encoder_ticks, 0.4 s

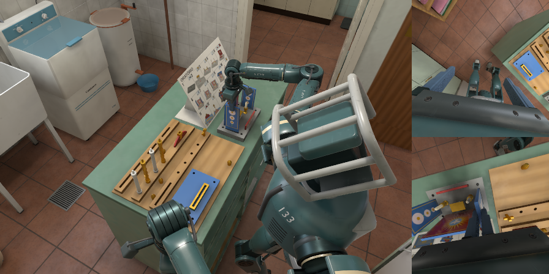R joints 81 124 -87 105 -86 87 12, 162 -607 180, -5 3 -100, 52 86 0, 7. L joints 132 38 -102 103 -55 97 -116, 391 145 400, 0 0 -100, 0 -100 0, 110. Torso joints 435. Base. Camera 331 391 1108, -3 -66 -75, -100 5 -1
2967,3457,1059,3245,1073,3043,2187,7,3553,2476,883,3214,1425,3150,723,110,435,0,0,2048

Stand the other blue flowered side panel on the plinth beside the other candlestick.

2965,3454,1056,3241,1076,3045,2181,0,3553,2475,883,3214,1425,3150,723,110,435,0,0,2048
